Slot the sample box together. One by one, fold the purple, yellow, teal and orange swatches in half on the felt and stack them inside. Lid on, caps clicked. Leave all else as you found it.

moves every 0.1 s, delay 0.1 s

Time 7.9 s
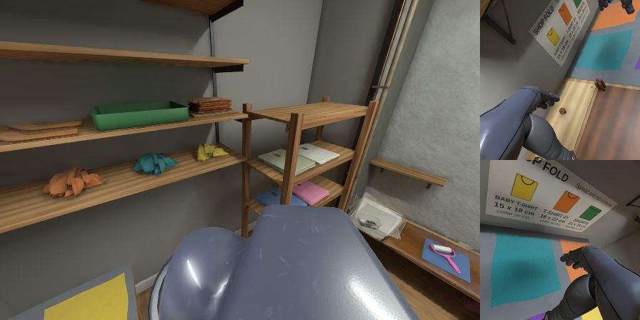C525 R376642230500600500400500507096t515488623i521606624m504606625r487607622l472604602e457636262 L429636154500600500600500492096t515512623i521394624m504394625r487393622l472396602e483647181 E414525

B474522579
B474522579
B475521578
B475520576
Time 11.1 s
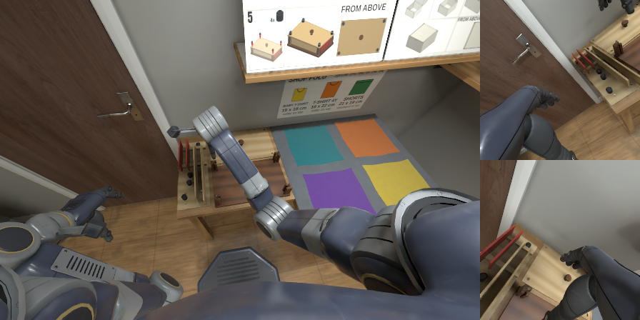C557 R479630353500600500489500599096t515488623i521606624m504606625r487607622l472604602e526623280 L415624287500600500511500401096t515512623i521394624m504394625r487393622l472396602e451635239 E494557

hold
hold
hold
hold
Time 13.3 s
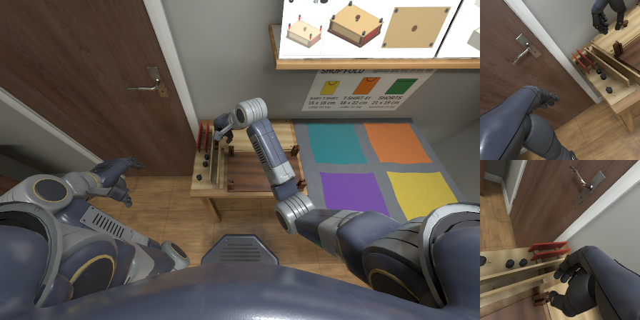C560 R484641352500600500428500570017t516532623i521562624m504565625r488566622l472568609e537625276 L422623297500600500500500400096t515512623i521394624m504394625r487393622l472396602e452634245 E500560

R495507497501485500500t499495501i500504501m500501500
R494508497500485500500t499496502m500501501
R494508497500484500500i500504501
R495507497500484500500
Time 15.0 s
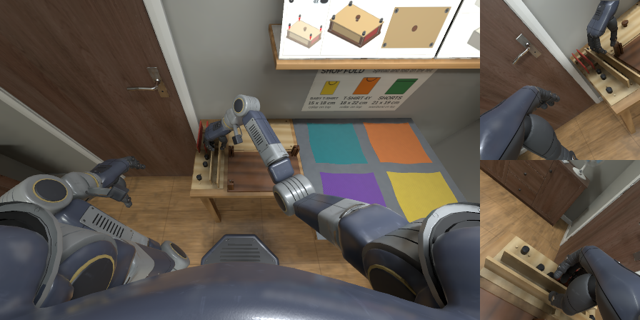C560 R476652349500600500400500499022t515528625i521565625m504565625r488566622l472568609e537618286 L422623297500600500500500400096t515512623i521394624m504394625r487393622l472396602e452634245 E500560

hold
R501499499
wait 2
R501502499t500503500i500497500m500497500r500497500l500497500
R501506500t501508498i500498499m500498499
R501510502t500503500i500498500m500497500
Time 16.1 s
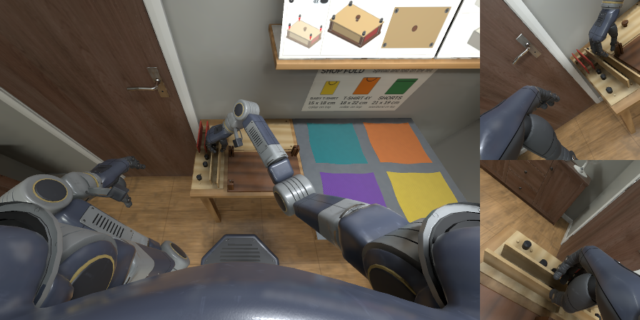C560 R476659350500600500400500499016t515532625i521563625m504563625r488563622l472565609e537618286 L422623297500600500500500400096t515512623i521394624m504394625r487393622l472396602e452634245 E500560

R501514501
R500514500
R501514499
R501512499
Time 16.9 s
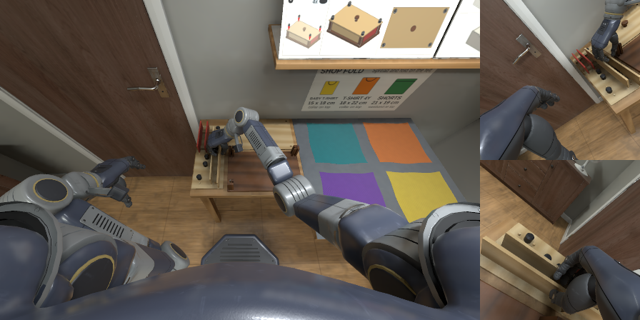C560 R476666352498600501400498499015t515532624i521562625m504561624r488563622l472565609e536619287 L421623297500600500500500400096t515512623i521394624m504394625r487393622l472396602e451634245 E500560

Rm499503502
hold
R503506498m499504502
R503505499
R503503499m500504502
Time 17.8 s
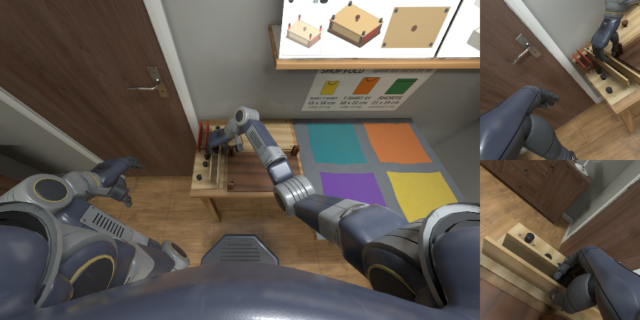C560 R476666351499600501400499499016t515532624i521562625m504563626r488563622l472565609e537619286 L422623297500600500500500400096t515512623i521394624m504394625r487393622l472396602e452634245 E500560

R502501498500500501500t500502500i500497500m500497500r500497500l500497500
R502500498500500504500t501508498i500497499m500497499
R501499499499500505500t502519494i500492497m500494497r500498500
R501498499500500505500t503528488i499487495m500492496
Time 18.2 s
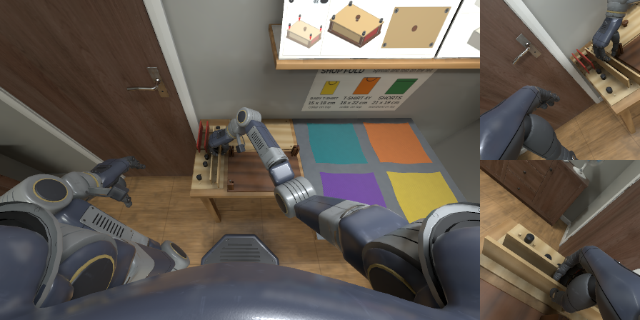C560 R477666351495600500400495499009t515536624i521560625m504561625r488560622l472562609e537619285 L422623297500600500500500400096t515512623i521394624m504394625r487393622l472396602e452634245 E500560

R501499499t502520492i499490497r500496500l500496500
R501500499500500501500t501511496i499492498m500495499
R500501499t501510496i500491497r500497499
R500501499t501507497i500494498m501497499r500497499
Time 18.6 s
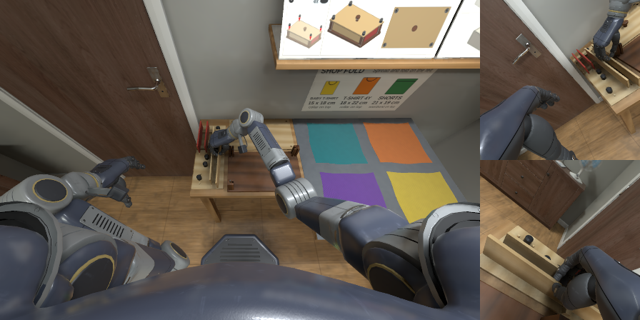C560 R476666351491600500400491499001t516542622i520558624m504559624r487558622l472559609e538620285 L422623297500600500500500400096t515512623i521394624m504394625r487393622l472396602e452634245 E500560

R501502499t500503499i500497499m501499500
Rt500505498i500495498m500499499r500499499
Rt502517493i500490496m500496498r501497499
Rt503526486i499485493m500493496r501496499
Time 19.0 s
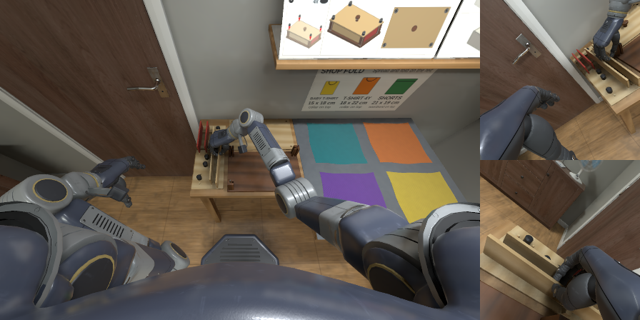C560 R476667351491600500400491499002t516541622i521558624m504558624r487558622l472558609e538620285 L422623297500600500500500400096t515512623i521394624m504394625r487393622l472396602e452634245 E500560

Rr501497499
Rt503526486i499483493m500492497r500496498l500499500
Rt503525487
hold
Rt502519491i500487495m501494497r500497499
R501501499t501507497i500496498m500498499r500499500
Rt500499500i500501500m500501500r500501500l500501500
Rt500498500i500502500m500502500r500502500l500503500
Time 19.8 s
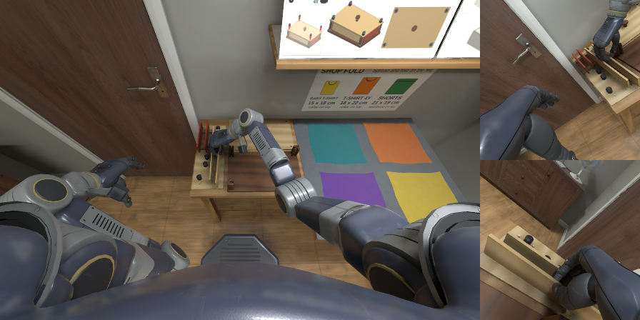C560 R476667351491600500400491499001t516542622i519558624m504558624r487558622l472557609e538620285 L422623297500600500500500400096t515512623i521394624m504394625r487393622l472396602e452634245 E500560

Rm500502500
Ri500501500
hold
hold
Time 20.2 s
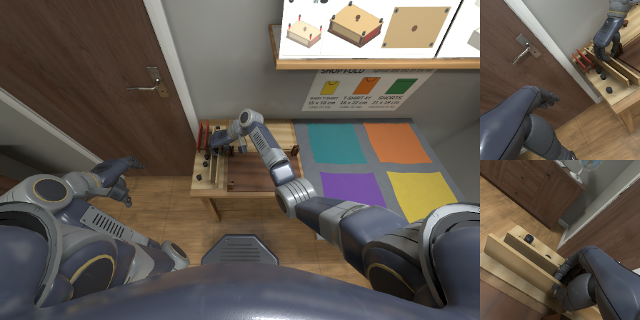C560 R477667351491600500400491499005t516540622i519560624m504560624r487560622l472560609e538620285 L422623297500600500500500400096t515512623i521394624m504394625r487393622l472396602e452634245 E500560

R500490499 Lt500496501i500504501m500504500r500504500l500503502
R501479499m500499500 Lt500489501i500512501m500512500r500512500l500509505
R502468499t500499500r500501500l500501500 Li500512501m500512500r500512500
R505463499t500495501i501500500m500501500r500502500l500504500 L501500500t500487500i500512500m500512500r500512500l501509504
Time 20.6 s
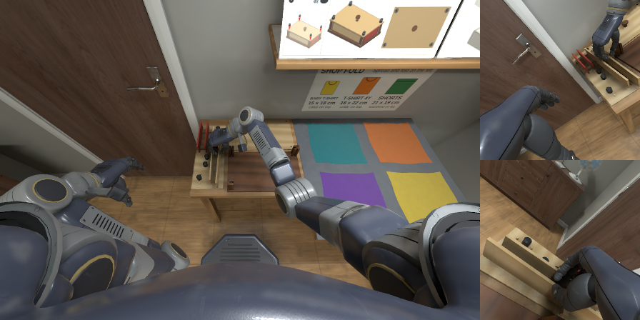C560 R476663351491600500400491499005t516540622i519561624m503560624r487560622l472560609e538620285 L422623297500600500500500400094t515508624i521400625m504398625r488398622l472399604e452634245 E500560

R512467499t500493502i501500501 L504501503500503500500t500488500i500511500m500512500r500512500l501510503
R521475500m500502501 L508502507500507500500t500487500i500511500m500512500r500512500l501509502
R532485500499500499500t500496502i501501501l501501500 L512503512500511500500t500486500i500511500m500512500r500512500l500512501
R540492500 L515505516500513500500t500488500i500511500m500512500r500512500l500513500
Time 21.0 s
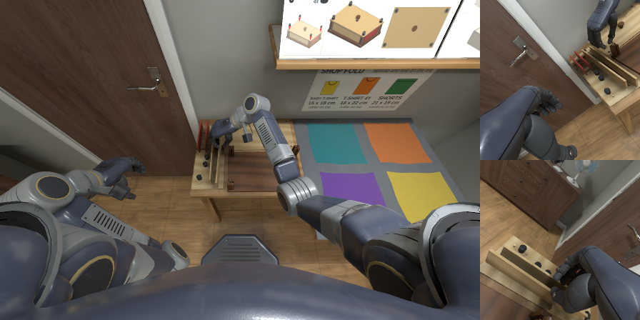C560 R482649351491600501400491499012t516535623i520561625m503561625r487562622l472564609e540619286 L423623299500600500495500400062t515492624i521415626m504414625r488414622l473412609e452634245 E500560

R544496500t500498500 L516505517501514500500t500490500i500512500m500512500r500512500l500512500
R544497500500500499500 L516505517501515500500t500491500i500513500m500512500r500512500l500512500
R544497500 L516505517500515500500t500491500i500512500m500512500r500512500l500511500
R544497500 L516505517500515500500t500491500i500506500m500505500r500505500l500505500
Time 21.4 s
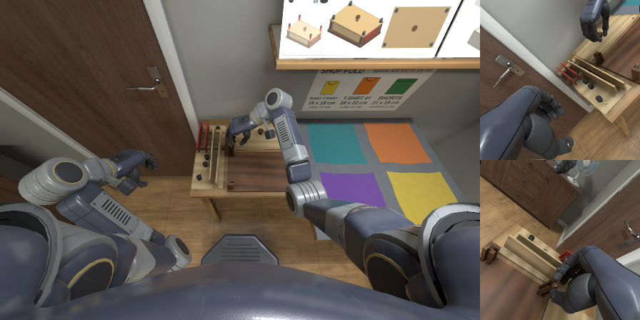C560 R499647351492600500400492499015t515532624i521562625m503562625r487562622l473564609e546621285 L429626306500600500474500404035t515479624i521429626m504429625r488429622l473427609e453633249 E500560

R544497501500500498500 L515505517501515500500t500497500i500504500m500505500r500505500l500504500
R544496501 L515505517501515500500t500496500l500502500
R544496500 L515505517500514500500t500497499i500503499
R544496500499501499500 L515505518500514500500t501487497i500508498m500504499
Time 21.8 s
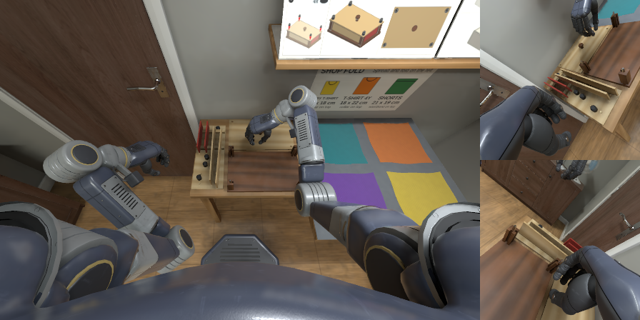C560 R519646352494600501400494499015t515532624i521562625m503562625r487562622l473564609e552622284 L436628314500600500452500412020t515472624i521437626m504437626r488436622l472434609e454633255 E500560

R544497500 L515505518501515500500t500497499i500502499m500501499e500497513
R544497500500500498500 L515505517501515500500t501492498i500504499m500503499e499498512
R543497500 L515505517501514500500t499505502i500496501m500498501e500497513
R543496500 L515505517500514500500e500496514
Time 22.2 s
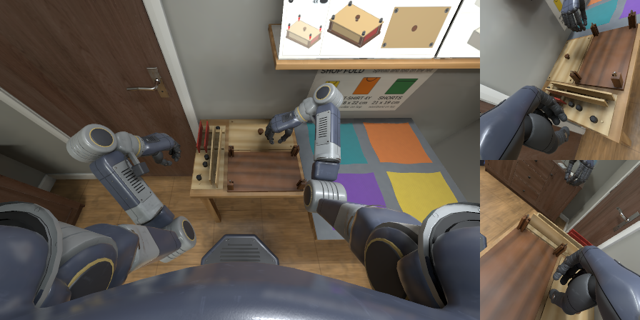C560 R538644352495600500400495500015t515532624i521562625m503562625r487562622l473564609e558620285 L442631322500600500434500425009t516465623i521441624m504439625r488437622l472435609e455631261 E500560

R544497500500501499500 L515505517500515500500
R544497500 L515505517501515500500
R543496500500500499500 L515505517501515500500
R543496500499500498500 L515506516500514500500
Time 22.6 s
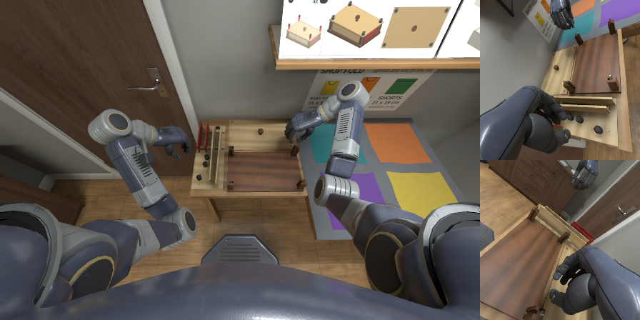C560 R558643352496600501400496501015t515532624i521562625m503562625r487562622l473564609e566618288 L449634330500600500419500442016t515468625i521438625m504437626r488437622l472435609e455629267 E500560

R543497500 L516508515500514500500
R543497500500500499500 L517510514501513500500
R544496500 L518512512501512499500
R542496500500500498500 L519515510500512499500
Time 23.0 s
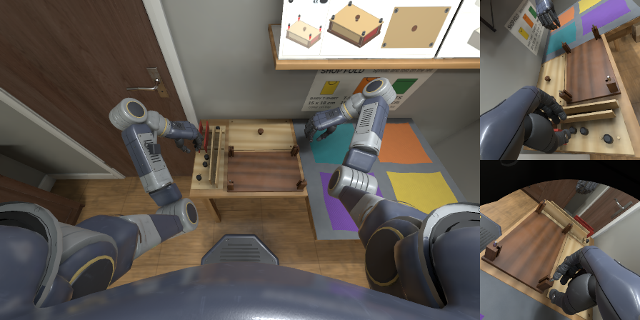C560 R577642353498600500400498501015t515532624i521562625m503562625r487562622l473564609e575612291 L456637338499600500408499460016t515469625i521438625m504437626r488437622l472435609e456627273 E500560

R533497500 L519516509500511500500
R523497499 L519516509501511500500
R512498499 L518517509501511500500
L518517509500511500500
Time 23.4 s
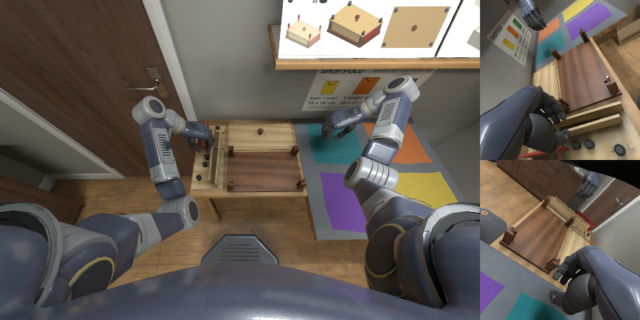C560 R592641353499600499400499501015t515532624i521562625m503562625r487562622l473564609e583605293 L465644342500600500403500477016t515469625i521438625m504437626r488437622l472435609e456626275 E500560

L519516509500510500500
L518516509501510499500
L515513506501509499500
L510509504500506500500
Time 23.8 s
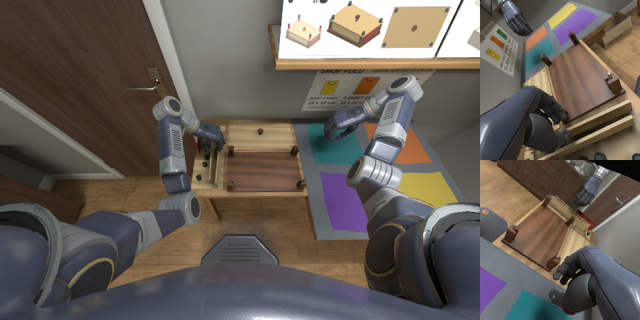C560 R593641353500600500400500501015t515532624i521562625m503562625r487562622l473564609e583605293 L473652347500600500400500493016t515469625i521438625m504437626r488437622l472435609e458624278 E500560

L505504502500503500500
hold
hold
hold
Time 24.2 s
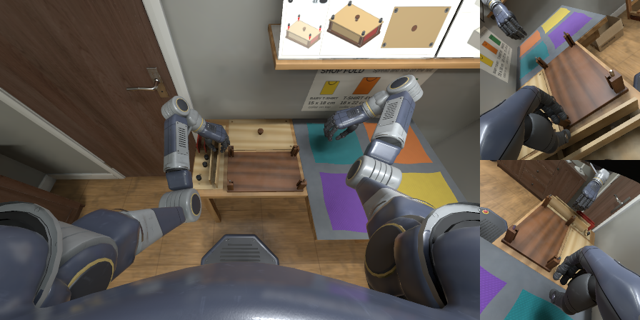C560 R593641353500600500400500501015t515532624i521562625m503562625r487562622l473564609e583605293 L476654348500600500400500499016t515469625i521438625m504437626r488437622l472435609e458623280 E500560

hold
hold
R498499499 L498499498
hold
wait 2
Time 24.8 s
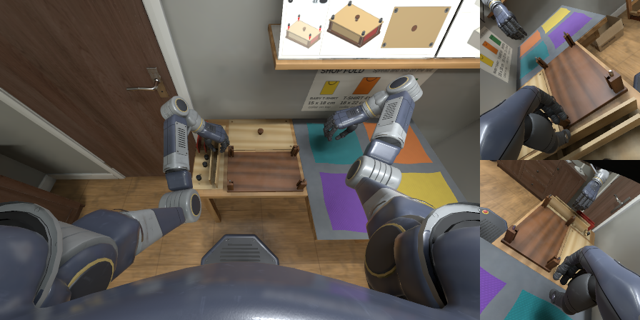C560 R593641353500600500400500501015t515532624i521562625m503562625r487562622l473564609e583605293 L476654348500600500400500499016t515469625i521438625m504437626r488437622l472435609e458624279 E500560

L499503499
L499507499500501500500
L499511499
L499514500501501500500
L498515500501502500500
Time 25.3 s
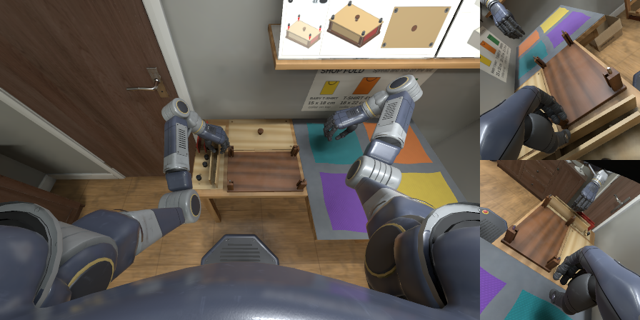C560 R593641353499600500400499501015t515532624i521562625m503562625r487562622l473564609e583605293 L476657348500600500400500500016t515469625i521438625m504437626r488437622l472435609e458624279 E500560

L498515499
L499516499
L500515499
L500512499
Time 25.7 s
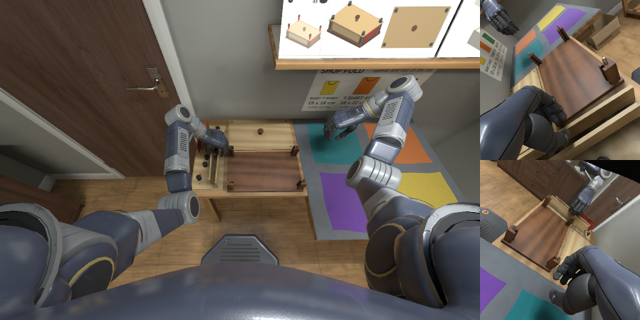C560 R593641353499600500400500501015t515532624i521562625m503562625r487562622l473564609e583605293 L476664348500600500400500502016t515469625i521438625m504437626r488437622l472435609e457625278 E500560

L499508499t500495500i500504500m500505500r500505500l500504500
L498504499t500494500m500506500l500505500
Lt500494500i500505500m500506500r500506500l500505500
L497499499t500494500i500505500m500506499r500506500l500505500
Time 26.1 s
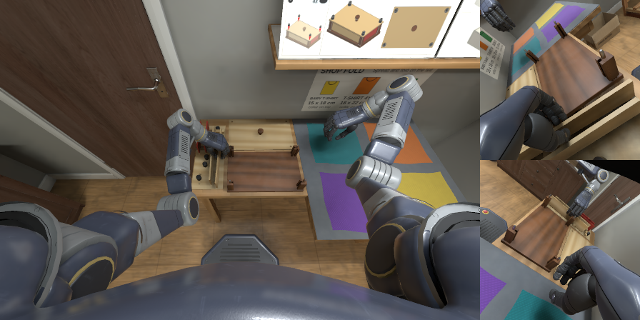C560 R593641353499600500400499501015t515532624i521562625m503562625r487562622l473564609e583605293 L476669348500600500400500502009t515465625i521441625m504441626r487441622l472438609e456625277 E500560

Lt500495500i500505500m500506500r500505500l500505500
Lt500499499i500505500m500501499r500506500l500505500
Lt501491497i500503499m500502499r500502499l500506500
L499500499t503476491i499509496m500505497r501504498
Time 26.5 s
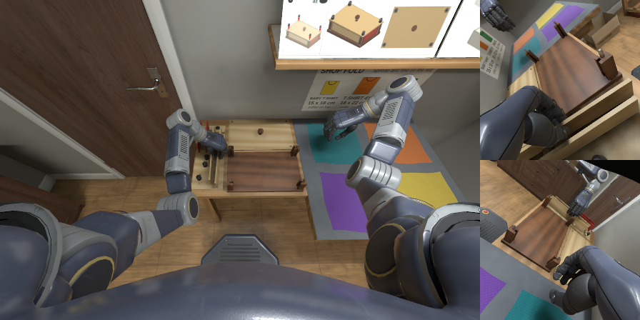C560 R593641353499600500400499501015t515532624i521562625m503562625r487562622l473564609e583605293 L475668348500600500400500502003t515464626i521445626m504445626r487446622l472444609e456625277 E500560

Lt505464483i499515493m501509496r501505498
Lt505462480i499518491m501511495r501505498
Li498519490m501511494
L499498499r501506497
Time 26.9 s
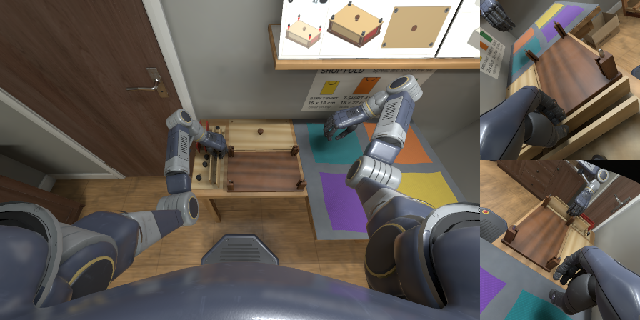C560 R593641353499600500400499501015t515532624i521562625m503562625r487562622l473564609e583605293 L475668348500600501400500502000t515460625i521445626m505445626r487446622l472448609e456625277 E500560

L499493499
L499487499t503464481i497518492
L499479499
L499473498
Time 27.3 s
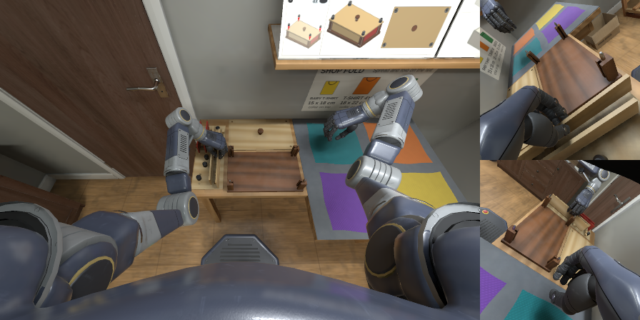C560 R593641353499600500400499501015t515532624i521562625m503562625r487562622l473564609e583605293 L475666348500600501400500502000t517461625i524446625m505446625r488446622l472448609e456625278 E500560

L499471499i496520491r500504498
L500471499e506494509
L500471499
L500472499i500523489
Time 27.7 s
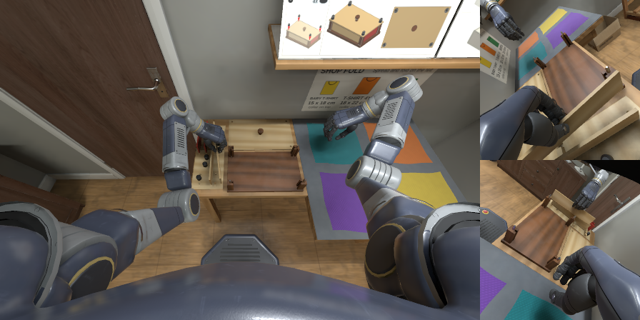C560 R593641353500600500400500501015t515532624i521562625m503562625r487562622l473564609e583605293 L475654348500600501400500502000t517459624i520443626m505446625r488449621l472448609e458623280 E500560

L499477499
L498484499t501467482r500501500
L498491499
hold
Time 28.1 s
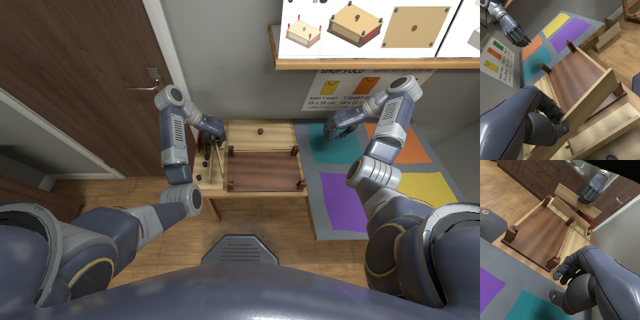C560 R593641353499600500400499501015t515532624i521562625m503562625r487562622l473564609e583605293 L475644348500600501400500502000t517458624i519443626m505446625r487449621l472448609e459621283 E500560

hold
L500500499
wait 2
Lt500467482i500524488
hold
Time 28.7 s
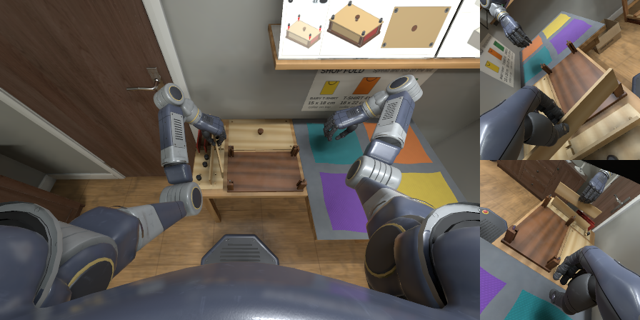C560 R593641353499600500400499501015t515532624i521562625m503562625r487562622l473564609e583605293 L475643348500600500400500502000t517459624i519443626m505446625r487449621l472448609e459621283 E500560

hold
L504499499500497499500t499467482i498523489r501503499
L509499500500493499500
L514498501500490499500
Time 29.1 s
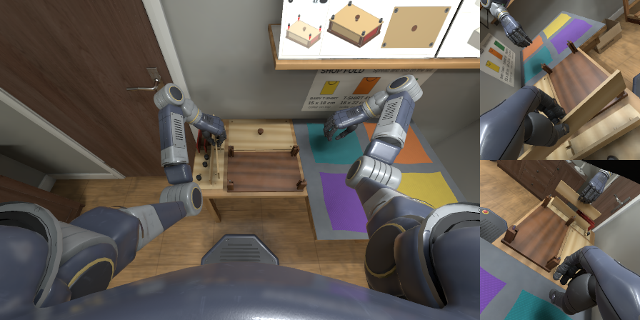C560 R593641353500600500400500501015t515532624i521562625m503562625r487562622l473564609e583605293 L476643348500600500400500500000t517459624i522444626m505446625r487448622l472448609e459621283 E500560

L518497501501487498500
L520498501501485498500
L520498502501485498500
L519498502501486498500
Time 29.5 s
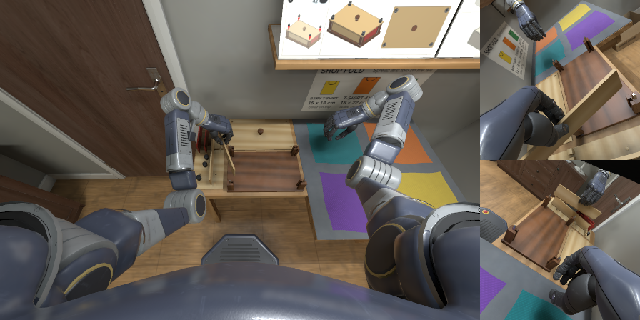C560 R593641353499600500400499501015t515532624i521562625m503562625r487562622l473564609e583605293 L484643349502600501402502481000t516459624i519444626m505446625r488448622l472448609e462623279 E500560

L519497502501486498500
L520497502501485498500
L520498502501485498500
L519498502501486497500
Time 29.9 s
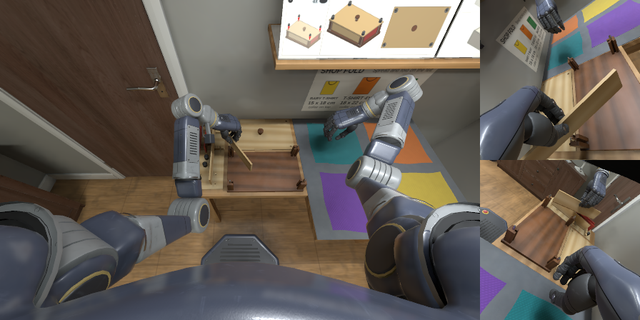C560 R593641353499600500400499501015t515532624i521562625m503562625r487562622l473564609e583605293 L493642351504600503408505460000t516459624i519444626m505446625r488448622l472448609e465625273 E500560

L519498501501486498500t498467482m500511494
L519498501501485498500
L520499502501485498500
L519500502500486499500
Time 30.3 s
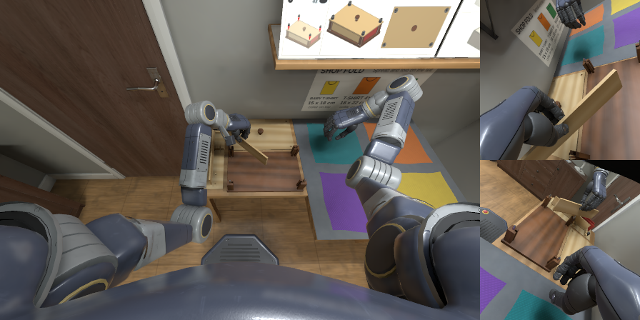C560 R592641353499600500400500501015t515532624i521562625m503562625r487562622l473564609e583605293 L502642352506600505420508441000t515459624i519444626m504446625r488448622l472448609e466627269 E500560

L519501502500486500500e510499494
L519501502501485500500
L519502502501485500500
L519502502500485500500
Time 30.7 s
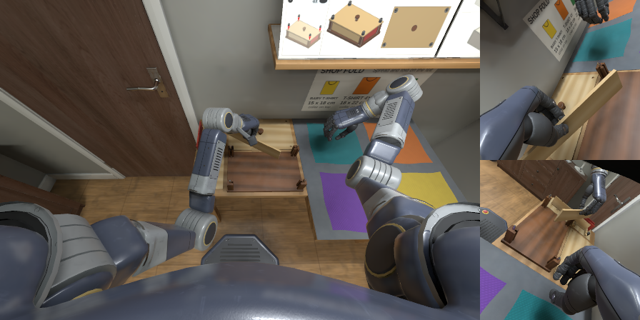C560 R592641353499600500400500501015t515532624i521562625m503562625r487562622l473564609e583605293 L510642353506600506435509425000t515459624i519444626m503446625r488448622l472448609e470627265 E500560

L519502502500486500500
L519502502500486500500i500524488
L519501502501485500500
L519502502500485500500
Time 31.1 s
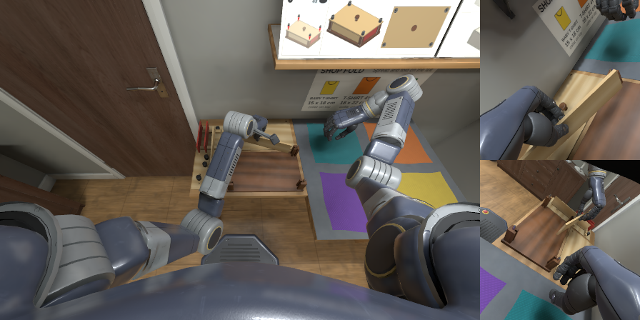C560 R592641353500600500400500501015t515532624i521562625m503562625r487562622l473564609e583605293 L519644355504600507453508412000t515459624i520444626m503446625r488448622l472448609e474625264 E500560

L518502502500486500500
L514501501500488500500t498467482i499523489
L510500500501491500500
L505500499
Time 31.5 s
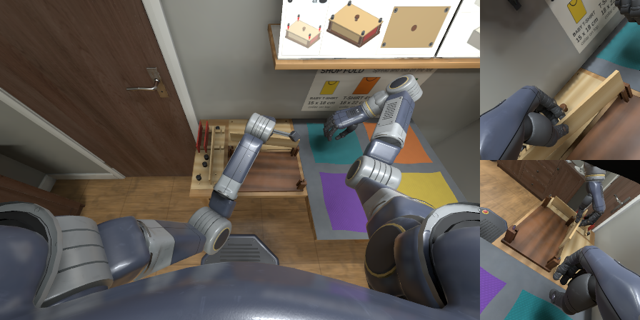C560 R592641353499600500400499501015t515532624i521562625m503562625r487562622l473564609e583605293 L527645356502600508472508404000t515459624i520444626m503446625r488448622l472448609e479623265 E500560

hold
hold
hold
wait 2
L498499499t498467483i500524488
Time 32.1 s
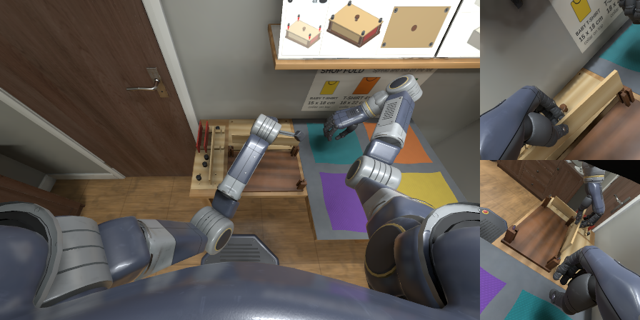C560 R592641353499600500400499501015t515532624i521562625m503562625r487562622l473564609e583605293 L528645356502600508476509403000t515459624i519444626m503446625r488448622l472448609e480622265 E500560

hold
hold
Li499522489
hold
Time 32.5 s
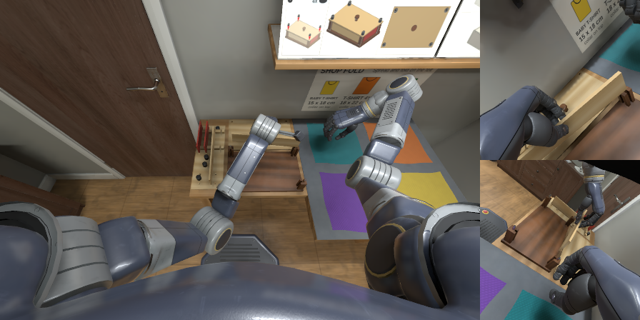C560 R592641353499600500400499501015t515532624i521562625m503562625r487562622l473564609e583605293 L528645356502600508476509403000t515460624i521444625m503446625r488447622l472448609e480622264 E500560

hold
hold
Li500523489
hold
hold
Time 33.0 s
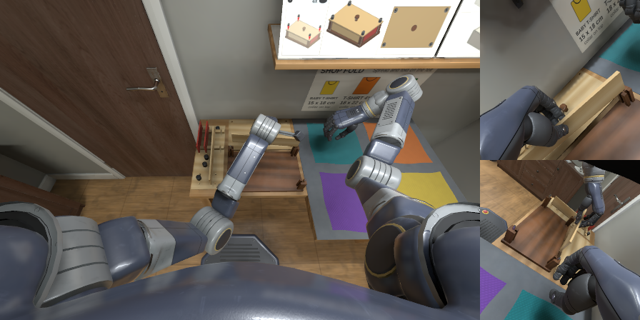C560 R592641353499600500400499501015t515532624i521562625m503562625r487562622l473564609e583605293 L528645356502600508476509403000t514460624i520444625m503446625r488447622l472448609e480622264 E500560

hold
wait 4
L499499499499498500500
L499499500499497500500
L500500500499495500500
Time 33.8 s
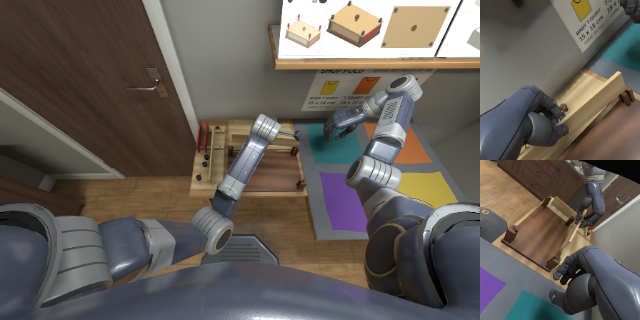C560 R592641353499600500400499501015t515532624i521562625m503562625r487562622l473564609e583605293 L528645356502600508477508403000t514460624i520444625m503446625r488447622l472448609e480622265 E500560

L499501500498494501500
L499501500498494501500
L499501500499494501500
L499503499499496501500
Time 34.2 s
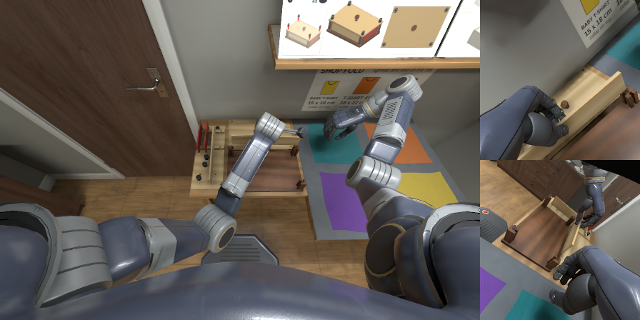C560 R592641353499600500400499501015t515532624i521562625m503562625r487562622l473564609e583605293 L528645357500600506485506401000t514460624i520444625m503446625r488447622l472448609e482621266 E500560

L499504499499498500500
L499506499
L499507499
L499505499
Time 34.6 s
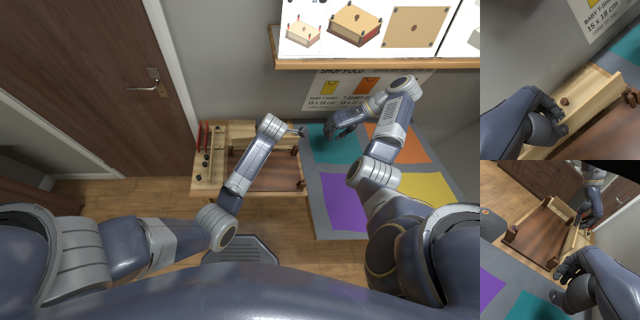C560 R592641353499600500400499501015t515532624i521562625m503562625r487562622l473564609e583605293 L528648357500600504489504401000t514460624i520444625m503446625r488447622l472448609e483620266 E500560

L499503499
hold
hold
hold
